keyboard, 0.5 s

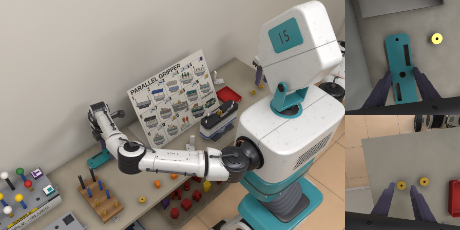R 446 1173 1295, 0 100 -1, -90 0 -44, 41. L -276 1196 876, 0 100 1, 65 1 -76, 56. Base. Camera 2070, 0 74 67, 100 0 0

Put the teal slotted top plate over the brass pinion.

L> d58 r86 s44 x10
